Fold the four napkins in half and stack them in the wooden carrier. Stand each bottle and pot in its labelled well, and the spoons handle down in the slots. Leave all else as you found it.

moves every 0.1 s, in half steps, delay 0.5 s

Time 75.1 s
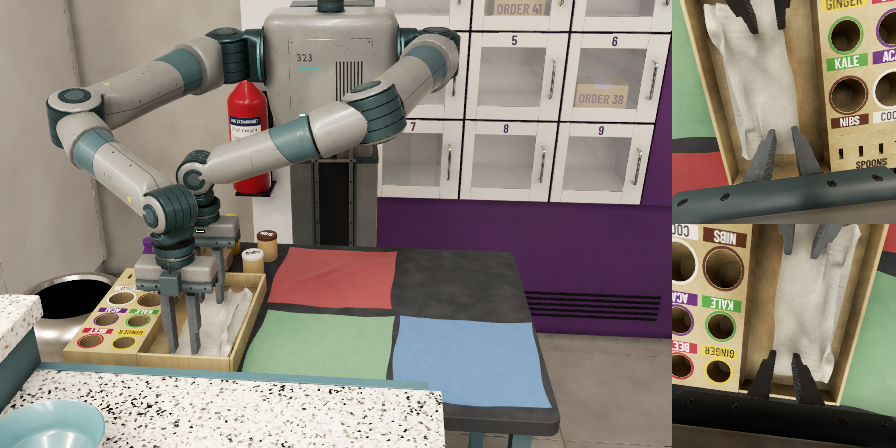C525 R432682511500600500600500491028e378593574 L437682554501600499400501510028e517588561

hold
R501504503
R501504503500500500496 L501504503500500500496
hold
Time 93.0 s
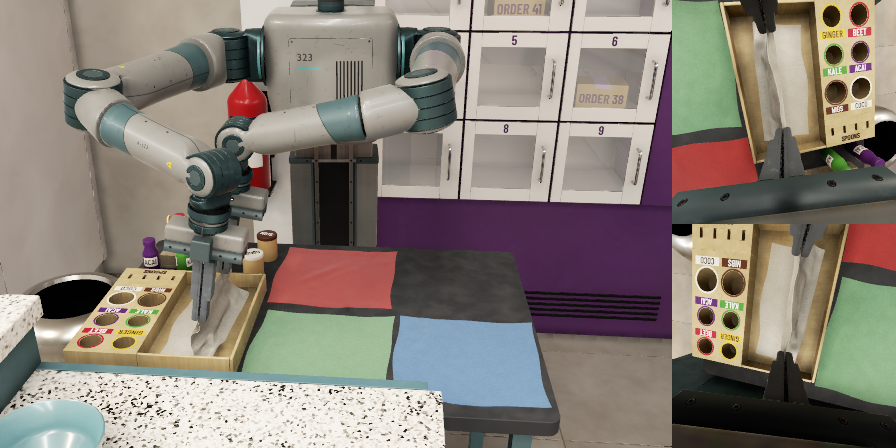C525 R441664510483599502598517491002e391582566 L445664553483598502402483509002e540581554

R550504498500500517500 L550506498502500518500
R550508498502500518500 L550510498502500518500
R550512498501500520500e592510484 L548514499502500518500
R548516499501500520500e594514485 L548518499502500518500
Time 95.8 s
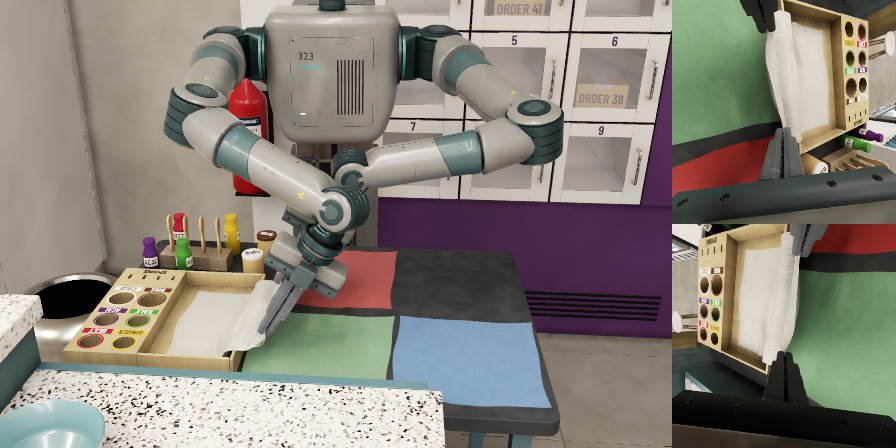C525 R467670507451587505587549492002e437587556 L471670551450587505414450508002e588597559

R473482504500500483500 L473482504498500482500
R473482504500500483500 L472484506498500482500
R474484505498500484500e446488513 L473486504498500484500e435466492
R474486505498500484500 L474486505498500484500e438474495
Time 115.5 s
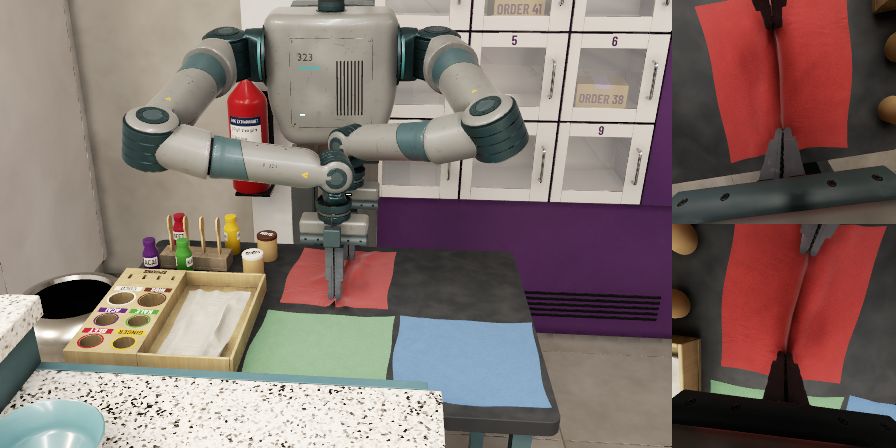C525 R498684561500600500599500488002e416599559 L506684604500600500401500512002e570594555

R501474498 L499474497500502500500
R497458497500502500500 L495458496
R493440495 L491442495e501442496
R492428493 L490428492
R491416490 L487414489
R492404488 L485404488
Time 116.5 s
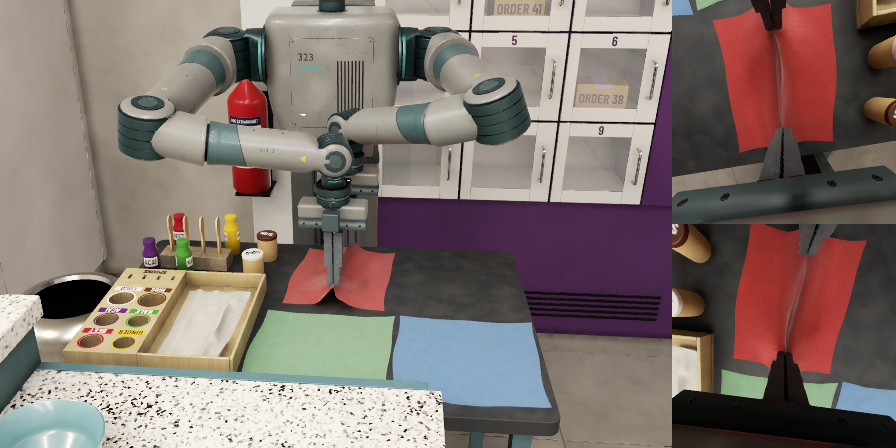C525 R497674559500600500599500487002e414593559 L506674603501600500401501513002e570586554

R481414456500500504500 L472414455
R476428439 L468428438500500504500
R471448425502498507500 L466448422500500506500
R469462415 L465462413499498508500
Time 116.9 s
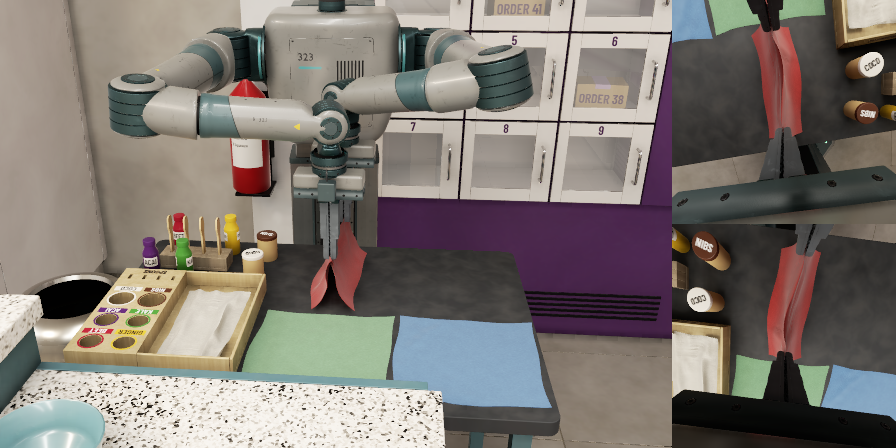C525 R496657557500600500599500487002e412583558 L503657600501600500401501513002e570571554

R466474410501498509500e506482500 L462474410499498508500
R465478409499498508500e509486499 L460478409501496509500
R457480412498496510500e509486499 L452482413501496509500
R448482418498496510500e504490500 L445482416500496511500
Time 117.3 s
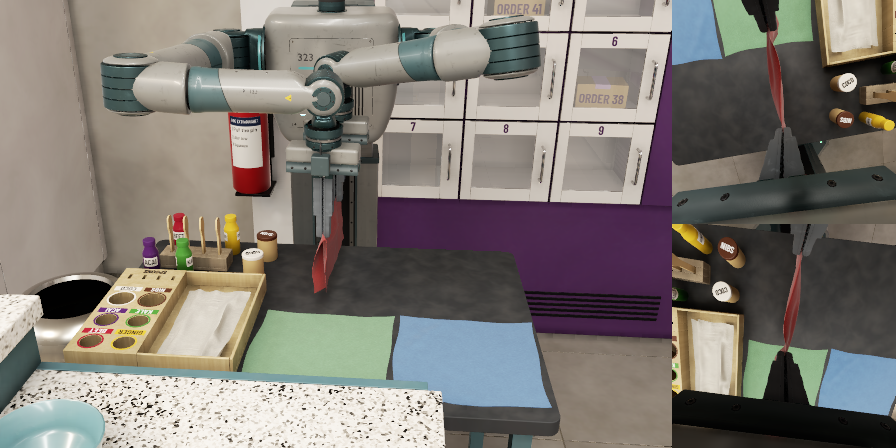C525 R492644549498600500599502487002e410574559 L499643592499600500401499513002e573559557

R438484427500496511500e499488502 L434486427500498511500
R428488436500498511500 L425488434499498513500
R420490447499498513500 L416490446499498514500
R412492457501498515500 L410492456499498514500
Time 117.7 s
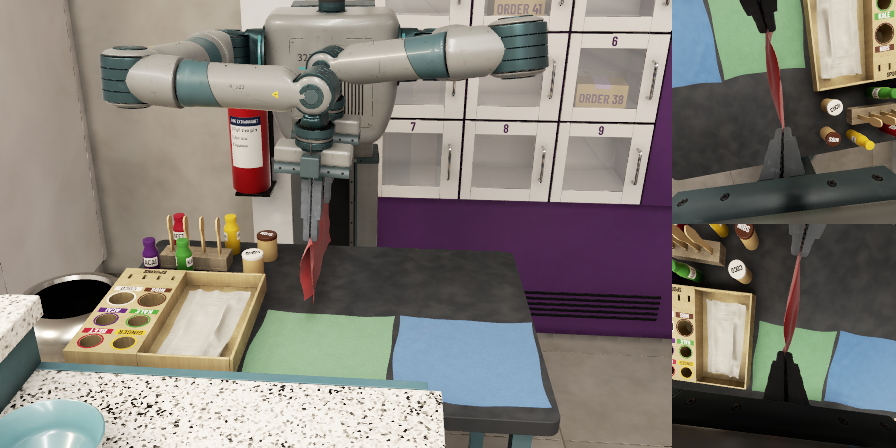C525 R487639534494600502599506488002e410571560 L492639577495600501401495512002e577559558

R405492467501500515500 L405494469499498514500
R402494477501500515500 L402496477501498515500e439518491
R401496483501500515500 L399498484501500515500
R399498489501500515500 L399498489500500517500
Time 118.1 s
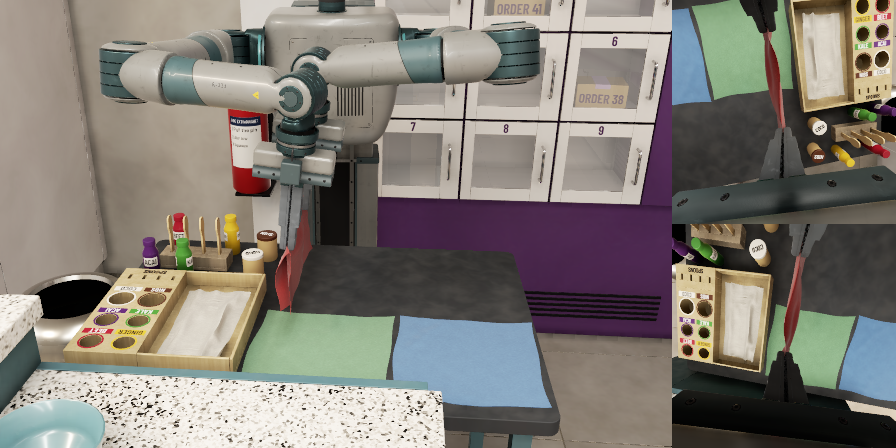C525 R476637521488599502599512490002e410568560 L481637564489599502401489510002e573561557

R400500491501500515500e462494515 L400500491500500517500
R400500493501500515500 L400500491500500517500
R401502496502500516500 L400502493501500515500
R402502498502500516500 L400504498501500515500
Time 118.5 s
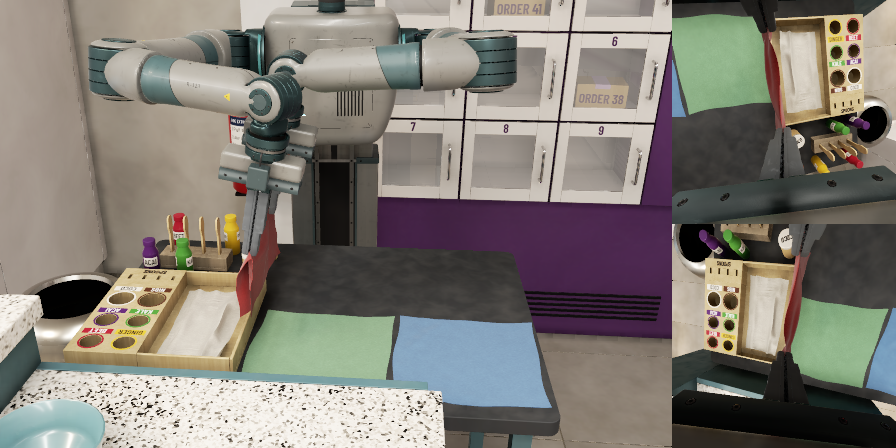C525 R460636515480598502597520490002e404567562 L465636559481598503402481509002e564564555

R401506500501500515500 L401508500501500515500
R402510503501500515500 L403512501500500517500
R410514506501500515500e466502517 L411514504500500517500
R420514507501500513500 L420516507501498515500
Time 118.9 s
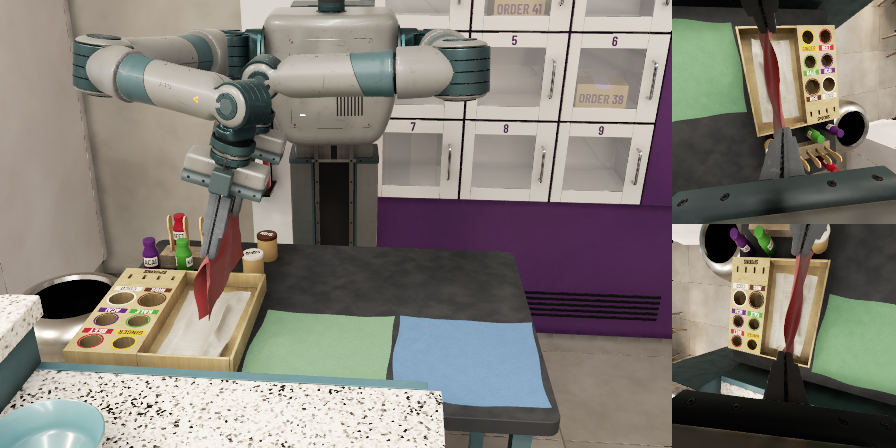C525 R443636513472596503595528490002e397566565 L448636557472596503404472509002e553567554

R435512507500500511500 L435512507499498513500
R446510507501500509500 L448510508
R461508506501500509500 L462508504500500506500
R473506504 L473506504
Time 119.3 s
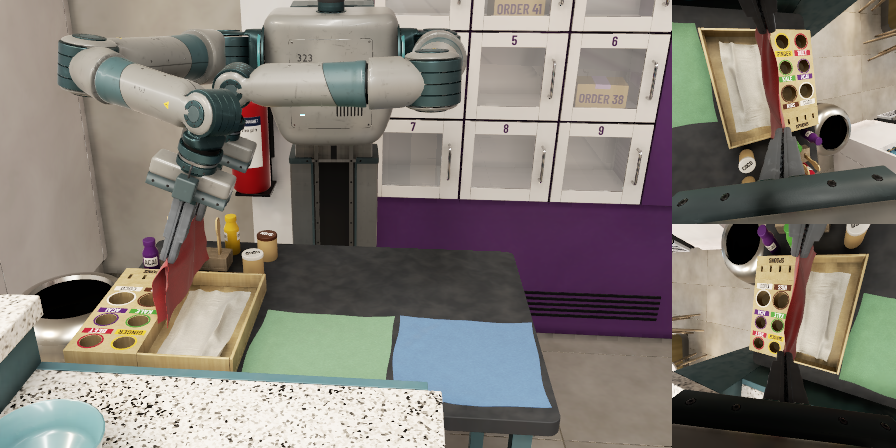C525 R427638513464593504593536491002e389567568 L431638556465593504407464509002e541572555

L486502503500500504500
hold
hold
hold
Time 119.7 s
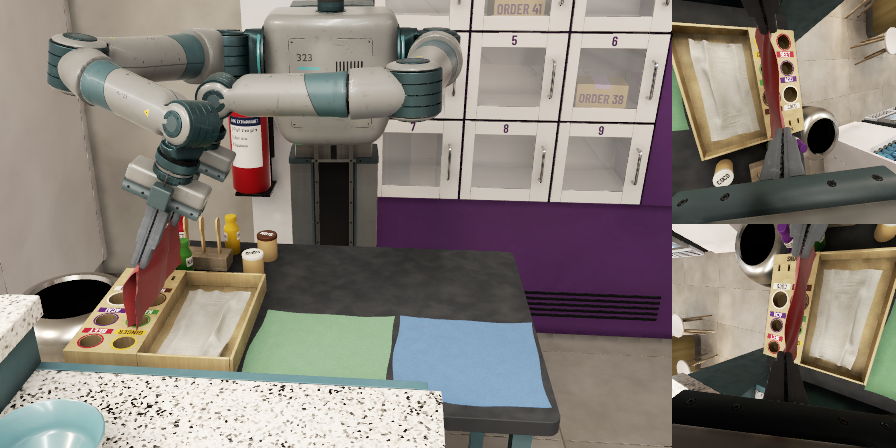C525 R415641514459591504590542491002e384567571 L420641557459591504409459508002e533576556

hold
hold
hold
R503496503 L503498503
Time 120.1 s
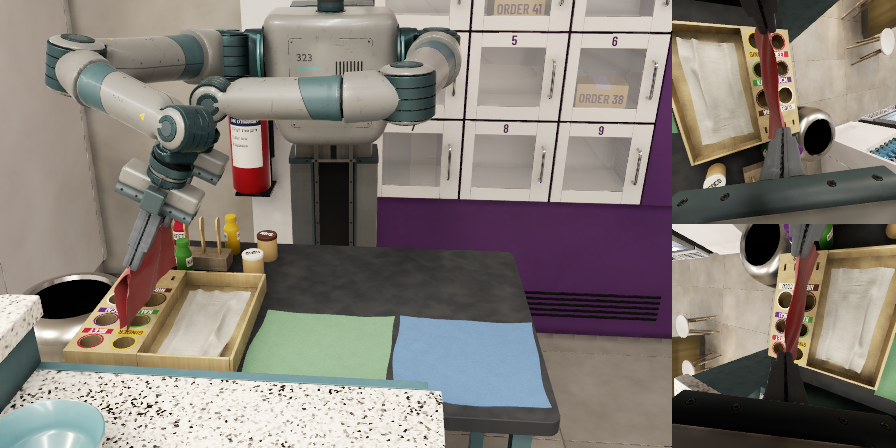C525 R412641514457590505589544491002e383568571 L417641557457590504410457508002e531578557

hold
hold
hold
hold
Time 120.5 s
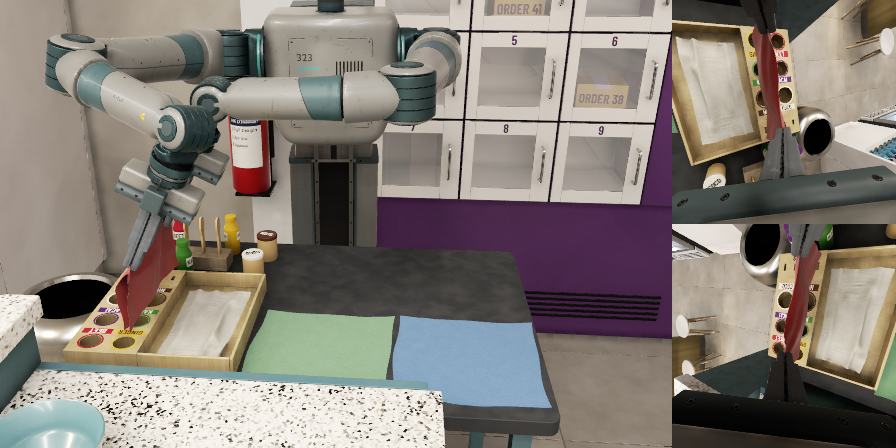C525 R412641514457590504590544491002e383568571 L417641557457590504410457508002e531578556

hold
hold
hold
hold
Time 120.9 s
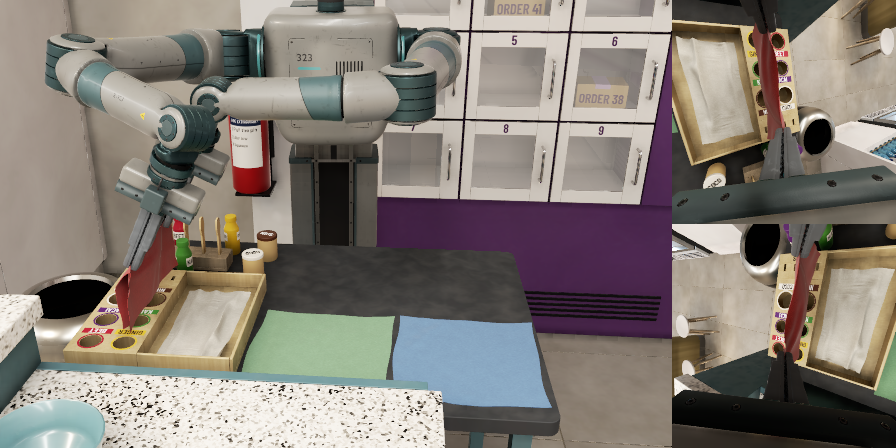C525 R413641514457590504590544491002e383568571 L417641557457590504410457508002e531578556

R504502501 L504502501
R504506500499498502500 L506506502499500502500
R509514499 L510512502499500504500
R515518499499500504500 L516518502
R522524500500500504500 L522524500500500504500
R526530499500500506500 L526530499500500506500
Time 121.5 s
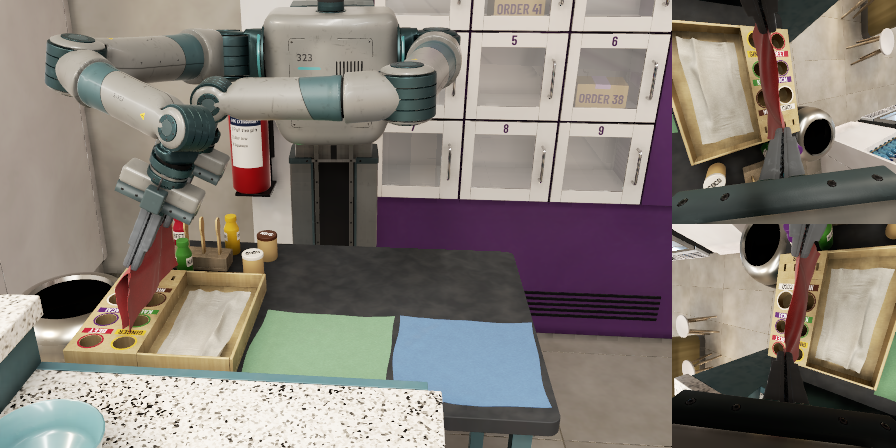C525 R413641514457590504590544491002e383568571 L417641557457590504410457508002e531578556

R528532500500500506500 L529532498500500506500
R528532500500500506500 L528532500500500506500
R528532500500500506500 L528532500502500507500
R528532500502500507500 L528530500502500507500
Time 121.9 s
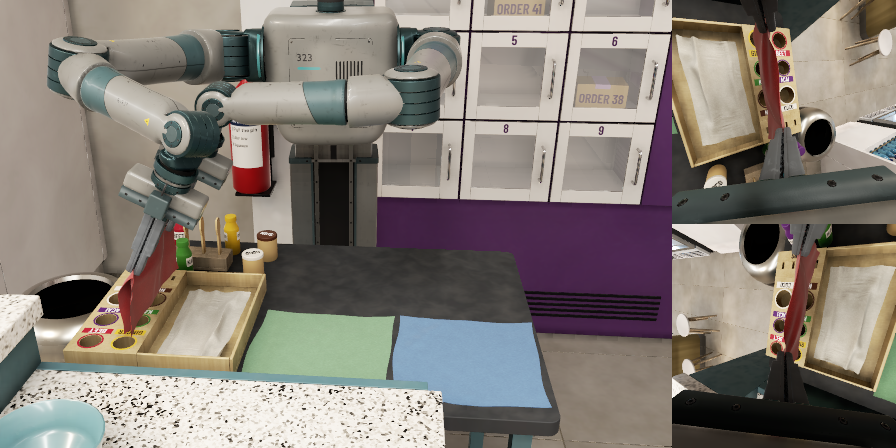C525 R414644514456589504589545491002e384569571 L418644557456590504411455508002e533579556

R528530500501500509500 L530532499502500507500
R530528499 L530530499501500509500
R530528499499500508500 L530530499501500509500
R530528499499500508500 L530528501501500509500
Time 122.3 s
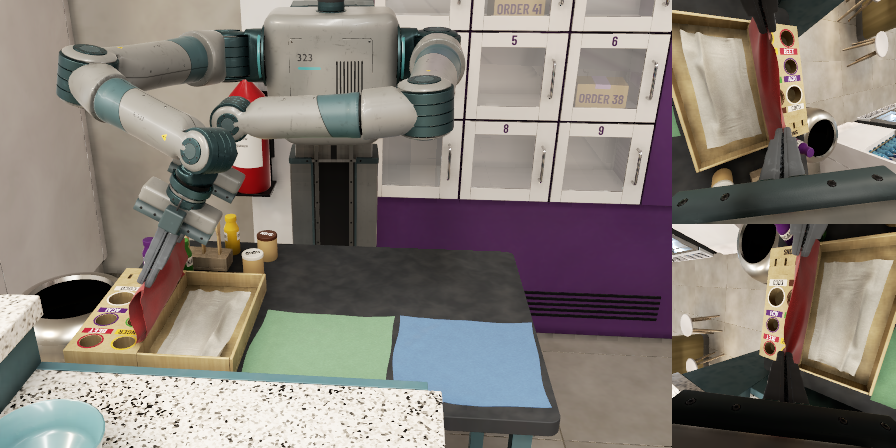C525 R418649513452588504587548491002e388572568 L422650557453588504412452508002e539584555

R530528501501500509500 L530526501499502508500
R530528501501498509500 L530526499499500508500
R530526501501500509500 L530526499501500509500e544528502
R530524499501500509500e551518484 L532526500501500509500
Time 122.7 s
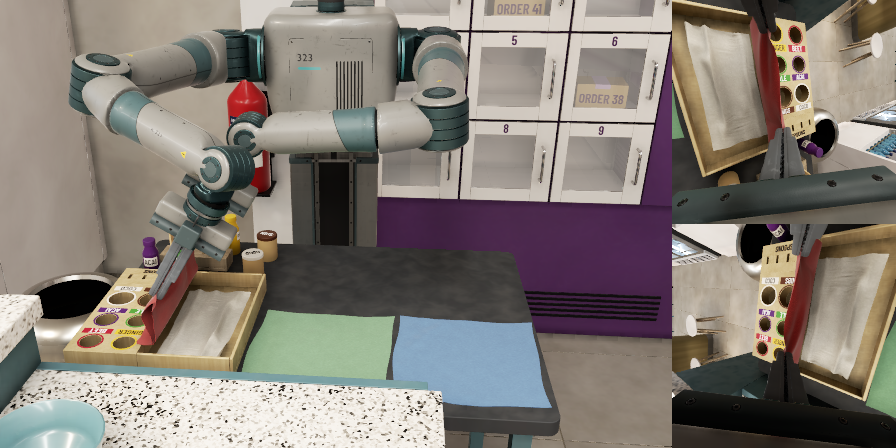C525 R423655513449586505585551492002e394575565 L427655556449586505415448508002e545589554

R532524500501500509500 L532526502501500509500
R532526500499500508500 L532526500501500509500
R534526500499500508500 L532526500502500507500
R532526500499500508500 L532526500502500507500
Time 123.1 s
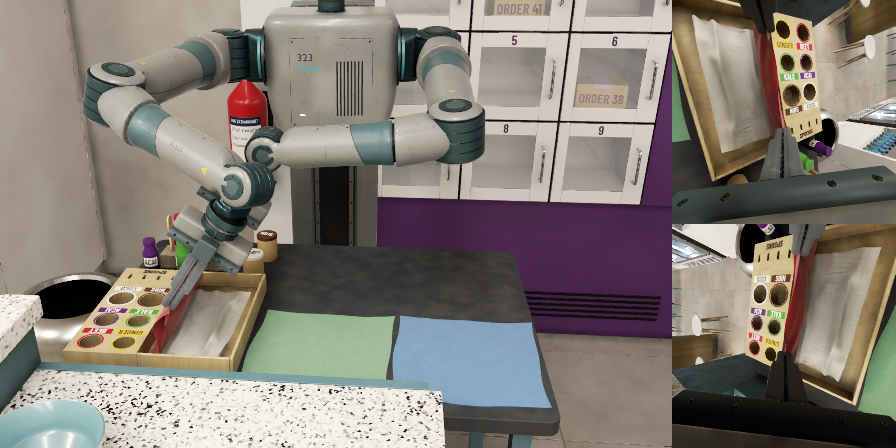C525 R427660513445583505583556492002e401579562 L432660556445583505417444508002e553595554

R535524499502498507500 L532526500500500506500
R532524500502500507500 L535526499499500508500
R532524500500500506500 L535526499501500509500
R535524499499500508500 L535524499501500509500
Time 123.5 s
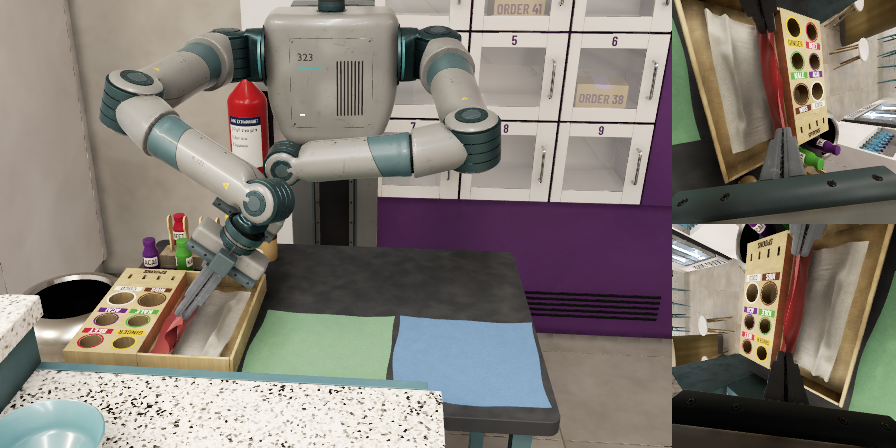C525 R432665512441580506580560492002e409582559 L437665555441580505420440508002e560599555

R535526499 L535524499502500507500
R535526499500498506500 L532524500500500506500
R530522499500500506500 L530522499500500506500
R525518501500500506500 L525520501
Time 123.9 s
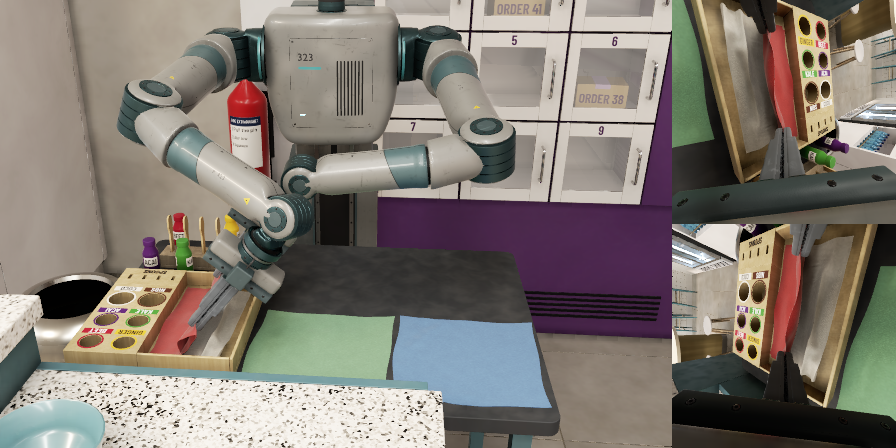C525 R438669512437578506577563493002e417586557 L442669555437578505423437508002e567604556

R521514502500500504500 L521514502500500504500
R513508501 L514510503
hold
R501500503 L504502501
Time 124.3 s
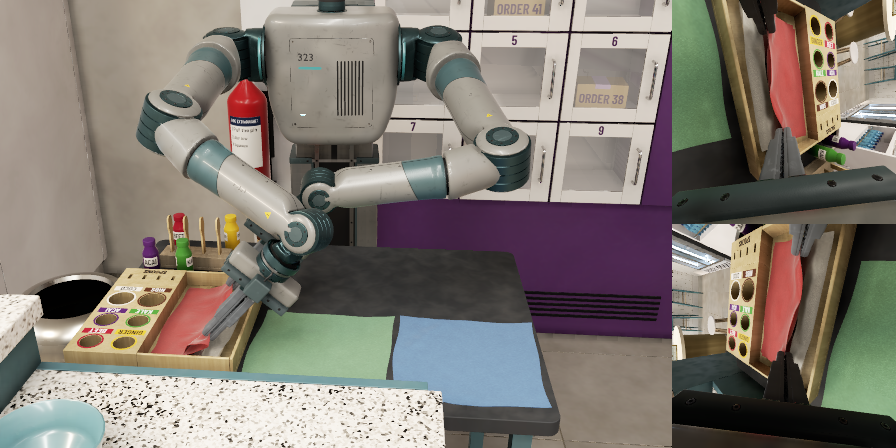C525 R444674511434575506575566493002e425591556 L448674554434575506425434507002e575609558

hold
hold
hold
hold
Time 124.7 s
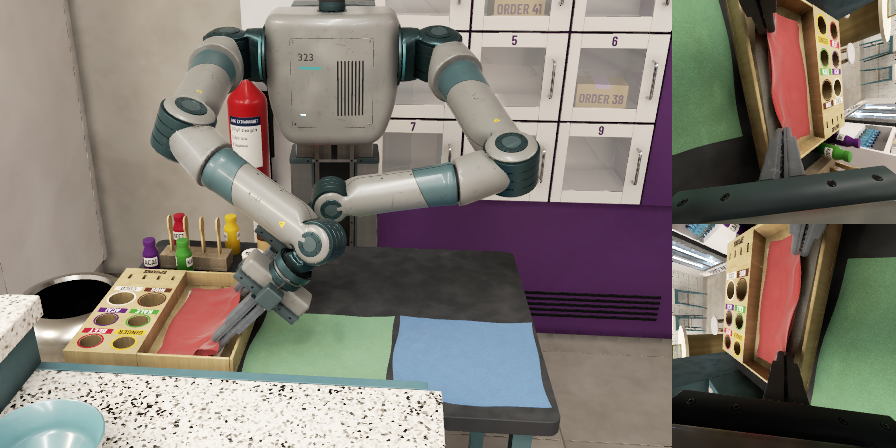C525 R447676511432573506573568493002e431594556 L451676554432573506427432507002e580612560

L499498502
L497498501
hold
hold
R499498502
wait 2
R495494502501500503510 L494494504500500500510
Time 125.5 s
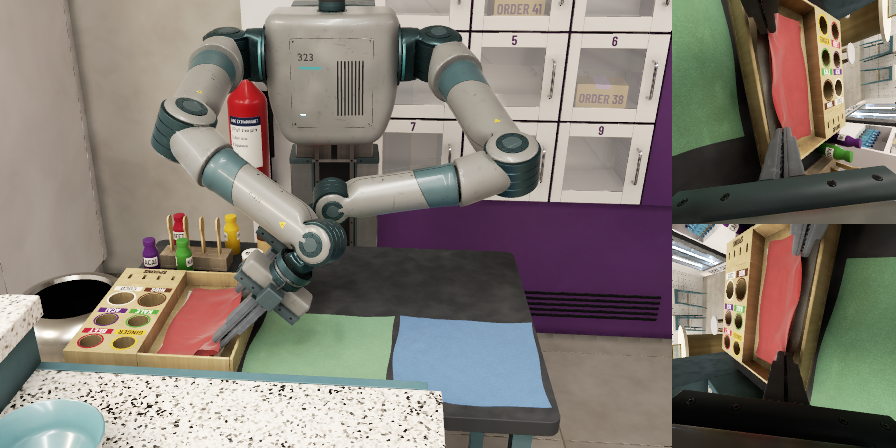C525 R447677511432573506573568493002e431594556 L451677554432573506427432507002e580612560

R490490503501500503519 L491490507500500500519
R488486504 L489486506
R488486504500500500507 L490486505500500500507
R492486503 L492486503
R497484503 L497484503
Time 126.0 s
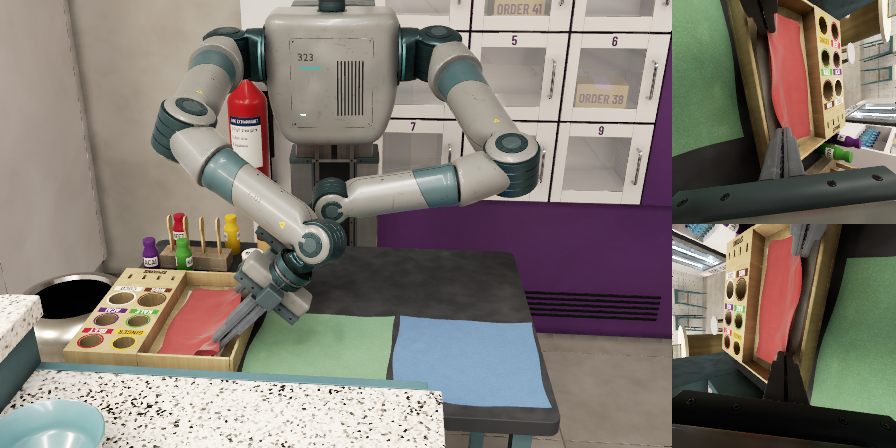C525 R447677511432573506573568493003e431594556 L451677554432573506427432507007e580612560

R506482502e511484498 L504482501
R513478501e523478496 L512480502e511484498
R526470499e536468497 L523472501e522476498
R535462499e542468497 L535462499
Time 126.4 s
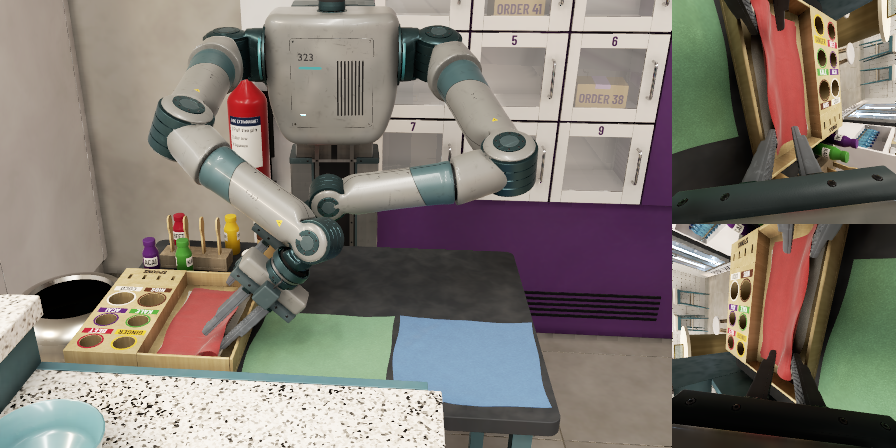C525 R445675511432573507572569493028e430593556 L449675554432573506427432507028e579612560

R549456495498500493500 L550456494500500494500
R555458491498500489500 L557456492500502489500
R542468493498502489500 L543468493498502489500
R522484498
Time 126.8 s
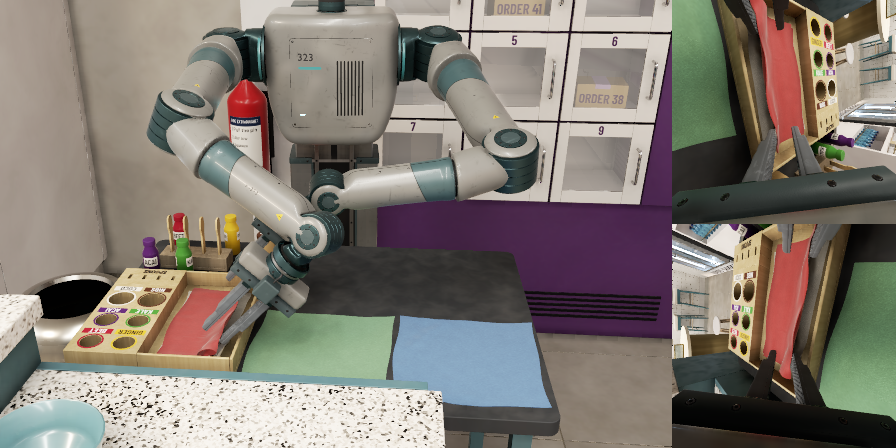C525 R446672511432573506573569493028e430590556 L450672554432573506427432507028e579610559

L506494500
hold
R499498502
hold
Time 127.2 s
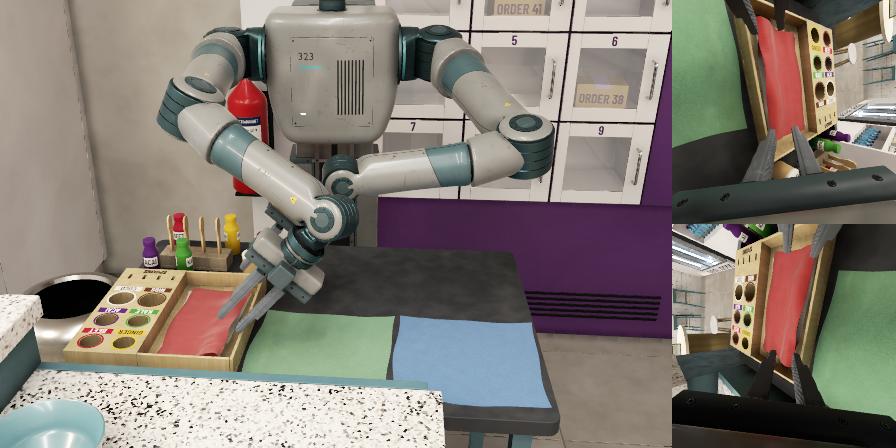C525 R454666509435575506575566493028e435584555 L458665553435576506425434507028e585603559

R509496499500498494503 L509498499500500494503
R527494491498498482500 L527496491500500483500
R543492484498500471500 L545496483498500473500
R550492481496502466500 L553494480496500466500
R553494480497502464504 L555496481497500464503
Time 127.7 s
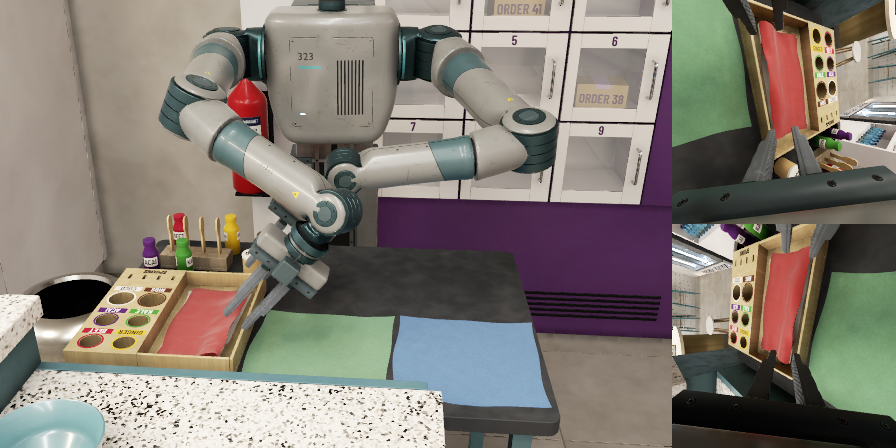C525 R456665509436577506576564492028e436583555 L460664553436577506423436508028e586600559

R553494480497502464500 L556494479497500464500
R553494480497500464500 L556494479497502464500
R554494478495500464500 L556494479497502464500
R554494478495502464503 L557494479496502462504
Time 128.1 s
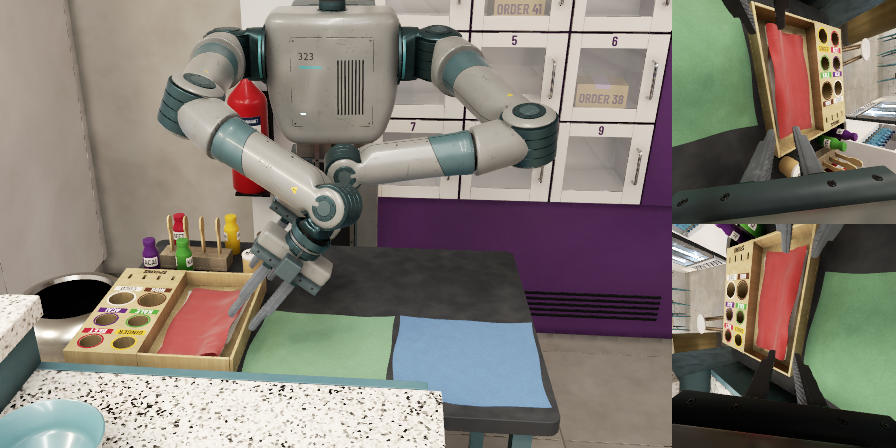C525 R459664507442581506581558492031e435583555 L464664551442581506419442508031e586597558

R553494480495502464500 L557494479496502462500
R554496478497502464500e489510500 L556494479495502464500e475470492
R554500478497502464500e494514498 L558502478497500464500e468462494
R555514474496502466500e505526498 L557514475495500468500
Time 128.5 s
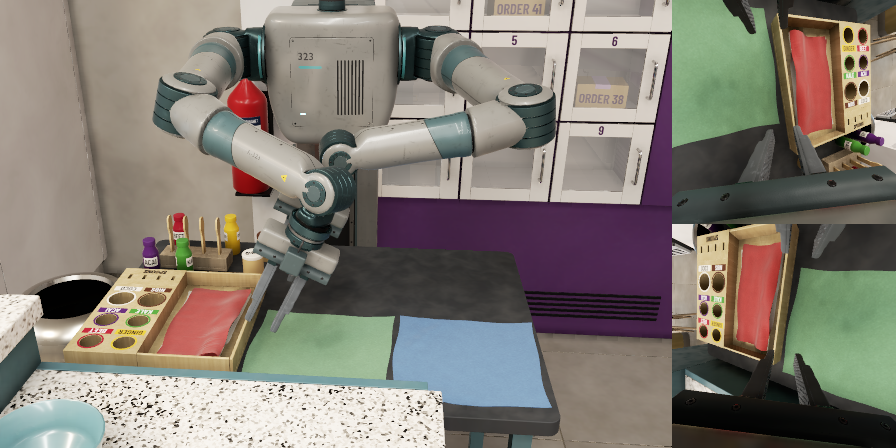C525 R468663504460591505591540490035e433582556 L473664547460591504409459509034e583587557

R551534473496500473500e518538498 L552532471496500473500
R544554474497500480500e532548500 L544554474497502480500
R535570477497500486500 L535570477499500485500
R525576486 L525578484
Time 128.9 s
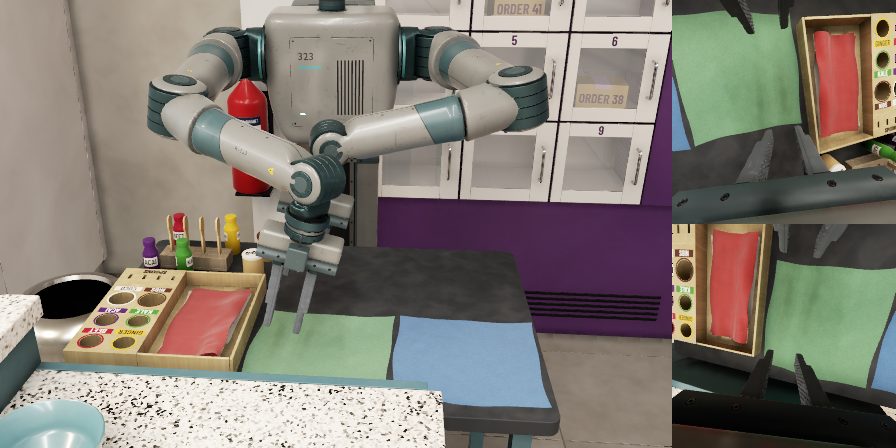C525 R477663500480598502597521489038e429583556 L482663543480598502403480511038e578580555

R512572492498500495500 L514572491
R505558498 L505560498499500497500
R501544503 L502544501
R499528502 L499528502
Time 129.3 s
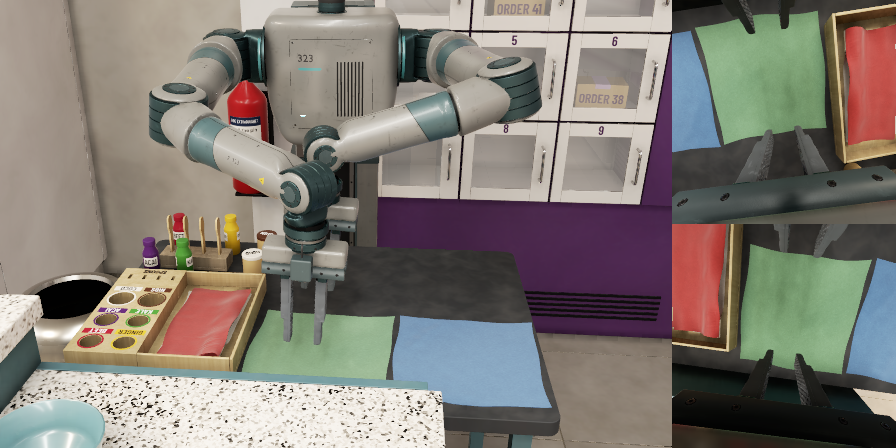C525 R486667495496600501599504488038e430588556 L491667538496600500401496512038e574577555

hold
L499504502
hold
R500498504
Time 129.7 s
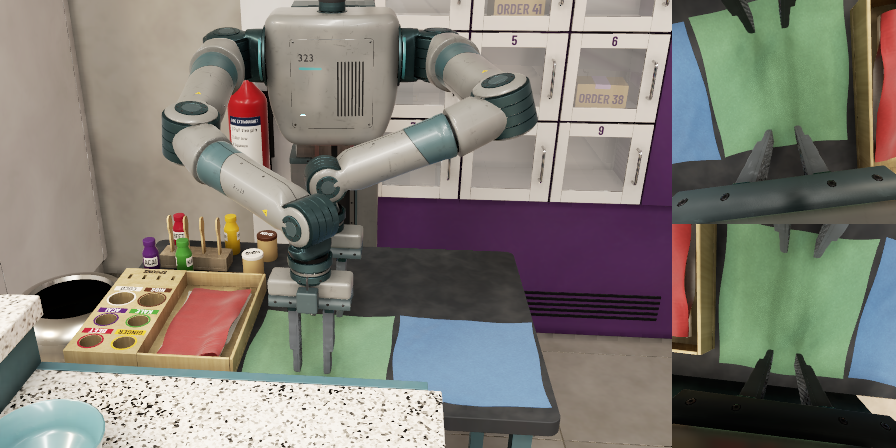C525 R489680492500600501599500488038e434596556 L495680536500600501401500512038e573584554

hold
hold
R499502504 L499502502
R499506504 L501506503498500499500
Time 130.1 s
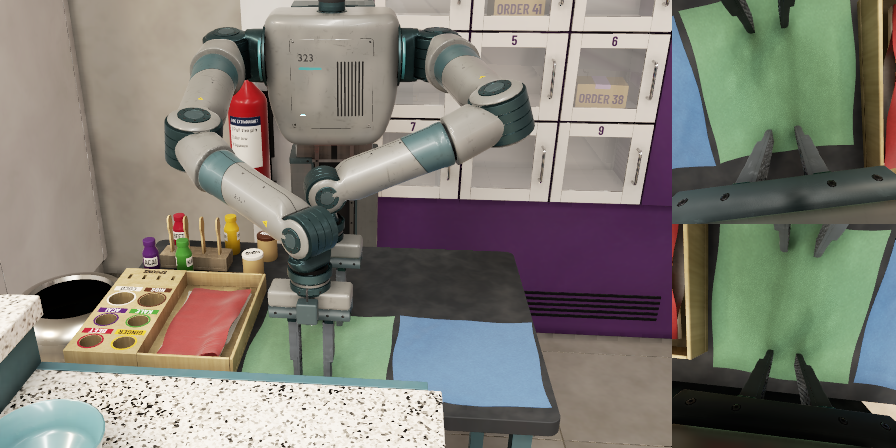C525 R489684492500600500599500488038e435598557 L494684536500600500401500512038e572586554

R499508502 L501508503
R499508502 L501508503
L499508502
hold
L499506502
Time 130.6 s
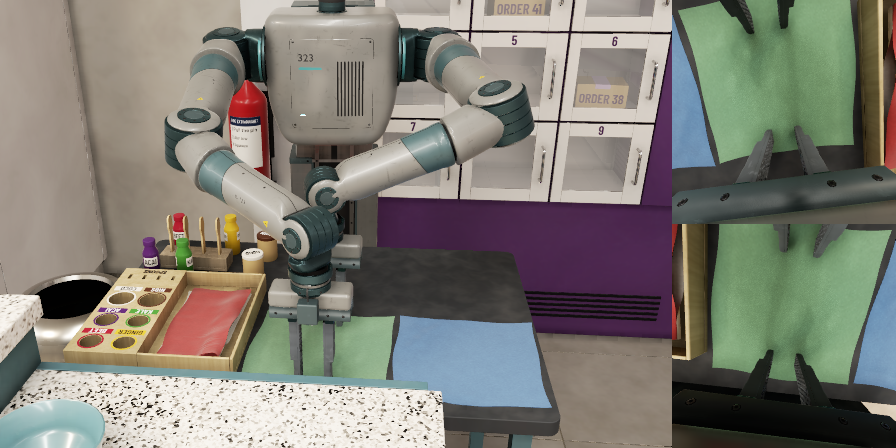C525 R489684492500600500599500488038e435599557 L494684536500600500401500512038e572587554

hold
R501504503 L499504502
R501504503500500500496 L501504503500500500496
L504504501
